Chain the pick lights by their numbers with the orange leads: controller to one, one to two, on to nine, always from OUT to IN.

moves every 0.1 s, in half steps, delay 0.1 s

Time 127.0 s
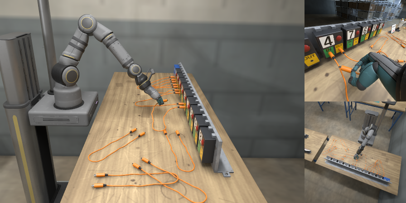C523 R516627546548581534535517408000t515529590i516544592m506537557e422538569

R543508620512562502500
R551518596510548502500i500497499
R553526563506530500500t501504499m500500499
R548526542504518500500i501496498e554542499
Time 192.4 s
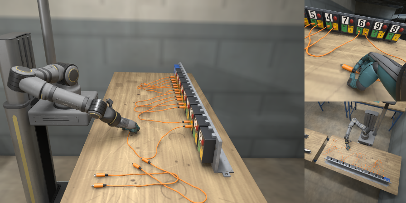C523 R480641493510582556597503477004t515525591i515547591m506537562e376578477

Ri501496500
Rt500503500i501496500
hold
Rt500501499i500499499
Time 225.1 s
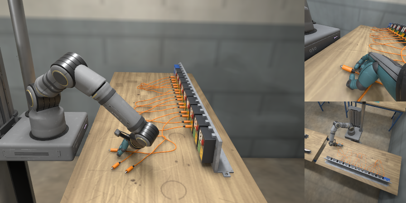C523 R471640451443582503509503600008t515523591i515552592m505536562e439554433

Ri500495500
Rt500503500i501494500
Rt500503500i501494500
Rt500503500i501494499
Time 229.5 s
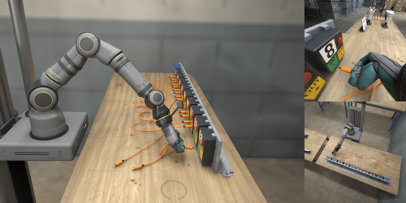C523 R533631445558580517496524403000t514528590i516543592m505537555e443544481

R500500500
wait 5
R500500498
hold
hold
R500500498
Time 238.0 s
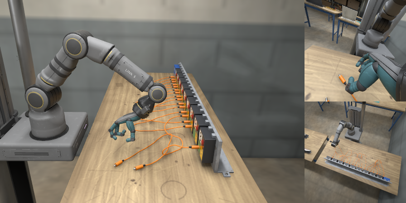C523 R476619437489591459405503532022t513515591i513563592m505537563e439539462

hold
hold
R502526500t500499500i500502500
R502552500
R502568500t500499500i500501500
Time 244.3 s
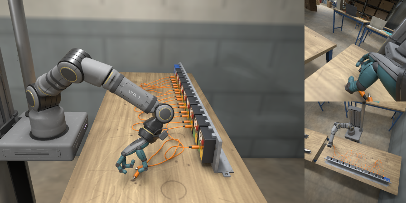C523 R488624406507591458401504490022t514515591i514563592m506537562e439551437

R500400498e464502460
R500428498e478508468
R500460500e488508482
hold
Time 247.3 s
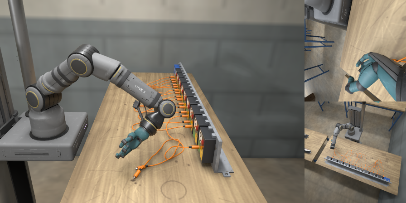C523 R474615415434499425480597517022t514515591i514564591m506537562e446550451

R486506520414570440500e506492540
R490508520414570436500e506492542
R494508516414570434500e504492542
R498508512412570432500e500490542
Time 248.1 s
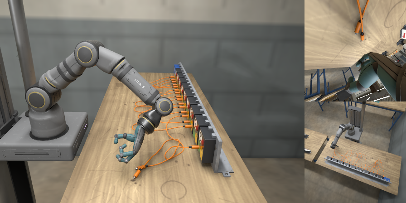C523 R472618422405531495521551417022t514515591i514564591m506537562e447547465

R520492492420566424500e492488538
R522488488422566424500e490488536
R524482486426564426500e490490534
R524478482430564426500e488490532
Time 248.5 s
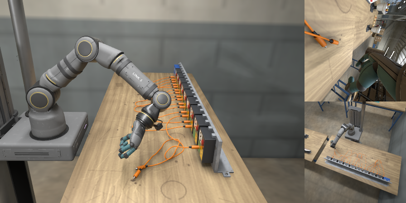C523 R477618421430571505494501400022t514515591i514564591m506537562e446545472

R522472482434562428500e488490530
R522470482438560430500e486490530
R520468482444556432500e486490528
R518466480448554434500e486492526
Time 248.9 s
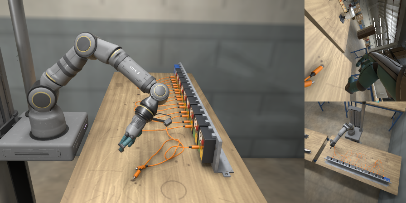C523 R482613417467594492452476415022t514515591i514564591m506537562e444543477

R514464482452552438500
R512464484456548442500
R510464486462544446500
R506466488466542450500
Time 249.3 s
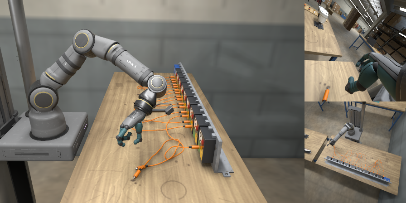C523 R486607414498595470422480441022t514515591i514564591m506537562e441541480

R504470488470538456500
R504474490474534460500
R502476492478528466500
R502480494482524472500
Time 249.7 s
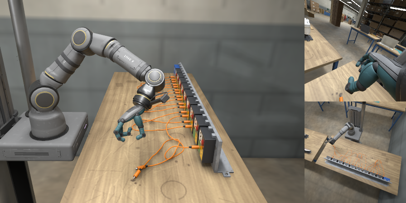C523 R487602411513588453407494463022t514515591i514564591m506537562e439540482

R502484496486518478500e496500512
R502488496490514484500e498502510
R500492496494508490500e498500508
R500496498498504494500
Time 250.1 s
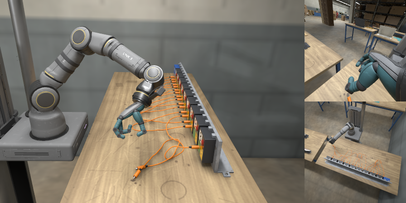C523 R487599411518582446404503472022t514515591i514564591m506537562e438540484

hold
hold
R500524500t500498500i500501500
R500552500
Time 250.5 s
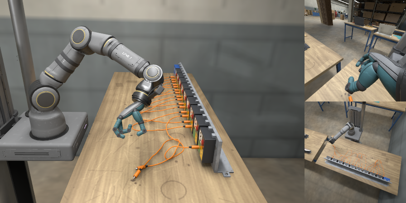C523 R487600411519582446404504472023t514515591i514564591m506537562e438540484

R500582500
R500600498
R500610500
R500610500
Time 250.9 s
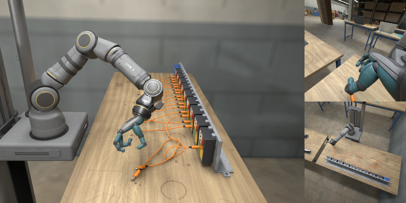C523 R487616411519582445404503472025t514513591i514564591m506537562e444546486

R500596500e538554518
R500574500e532552520
R500544500e520536516
hold
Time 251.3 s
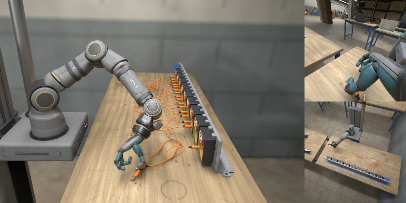C523 R487631411519582445404503472025t514513591i514564591m506537562e450555489

hold
hold
hold
R506484508504512502500t499499500i499502500
R514472522510526502500
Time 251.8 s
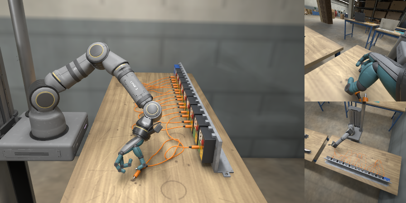C523 R487631411518582446404504474025t513513591i514565591m506537562e450555488

R530474546520550502500
R542490564528568502500t500499500i500501500
R544512566526560502500
R534526554518542502500
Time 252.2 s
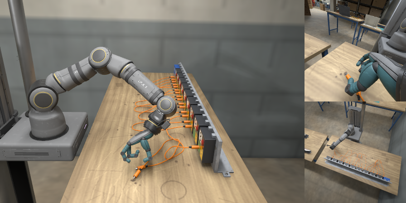C523 R493628421500589454400504508027t513512591i513566591m506537562e456561480

R520522532510520500500
R508512514
hold
hold
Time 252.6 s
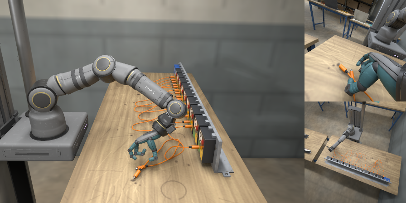C523 R495631425496591458401503517027t513512591i513567591m506537562e458565478

hold
R498506494494492500500t500503500i500497500
R496514490488486500500t501505500i501495500
R492522486482478500500e496512548
R490526484478474500500i501495500e494520562
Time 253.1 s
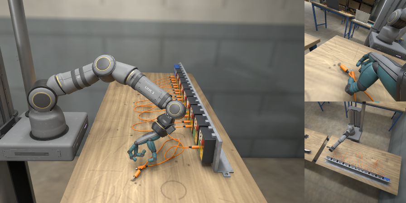C523 R495633424498589454401504512022t514515591i514563592m506537562e458565481

R490528484478474500500i500495500e494528564
R492528486480478500500t500501500i500495500e494530554
R496526490488486500500t500502500i500495500e498530536
R498520494t500504500i501495500e500526522
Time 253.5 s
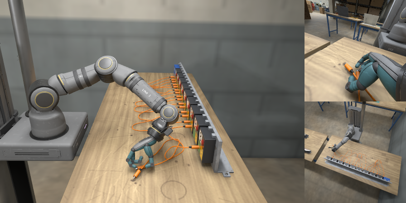C523 R493638421505583444400504496017t514517591i514558592m506537562e457570491

Rt500504500i500495500
R500506498t501504500i501495500
Rt501504500i501495500
Ri501495500
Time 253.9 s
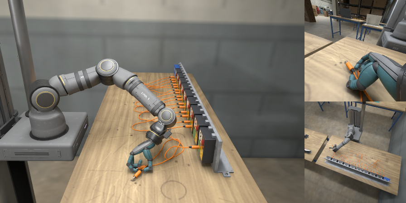C523 R493640421506582443400504495010t514522591i515552592m506537562e457573492

Rt500504499i500495500
Rt500504499i500495500
Rt500504500i499500500
Rt500504500i500501500
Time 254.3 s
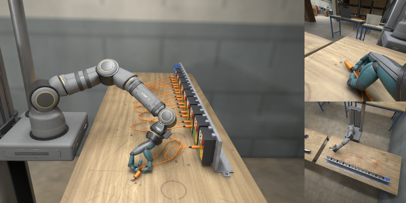C523 R493640421506582443400504495003t515526591i515546592m506537562e457573492

Rt500504500
Rt500505500
Rt500505500
R500498500t500505499
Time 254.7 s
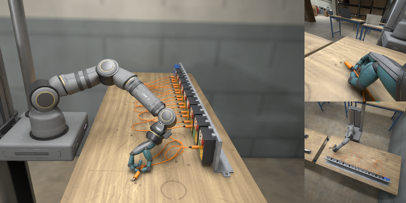C523 R493640421506582443400504495000t515530591i515548592m506537562e457573492

R500484500t500505499
R500468500
R500448498t500504499
R500436498t500504499
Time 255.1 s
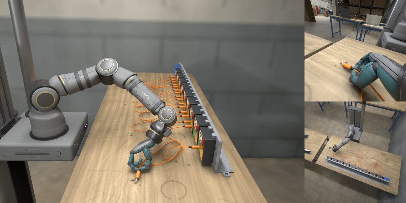C523 R493637421506582443400504495000t515533591i515549592m506537562e456570493

R500440498
R498454500t500505499
R500474500t500501499i500497499
R500488498t501502498i501496498m500500498
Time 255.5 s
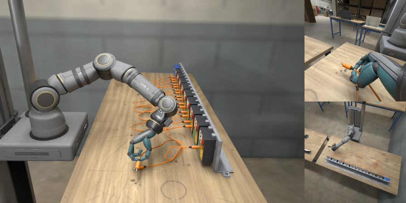C523 R493627421507582443400504495000t514535591i515549593m506537562e454566493

Rm500500497
hold
Rm500500497
Rt500503499
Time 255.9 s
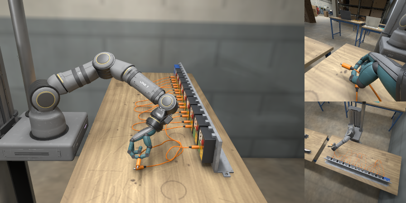C523 R493626421506582443400504495000t515534591i516548592m506537560e454566493

R504500502500490500500
R514500506500478498500
R526498512502458494500
R538498516504440492500
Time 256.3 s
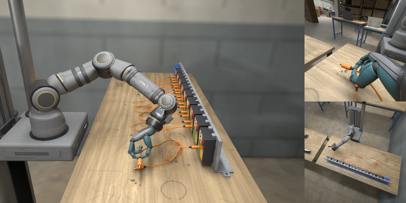C523 R495626421512582444401505487000t515534591i516548592m506537558e453564495

R546498518506426490500
R552500520506418488500
R554500520506416488500
R556500520504416488500
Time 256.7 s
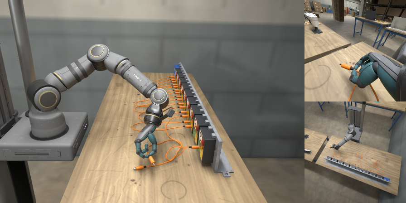C523 R504626425539582458417512445000t515534591i516548592m506537558e445556501

R556500518504416488500i500496498m500500499
R556500518506416488500t500503498
R558502516506416488500m500500498
R562502516506416488500t501504498
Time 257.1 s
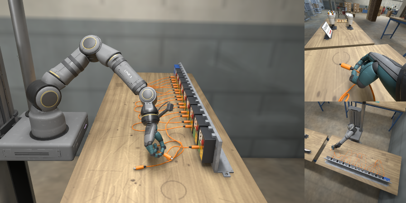C523 R515626430559579487456518412000t514534590i515548592m506537557e439547497

R566508514506424488500
R570514514506436490500m500500499
R566518510504454492500
R558520508504470494500
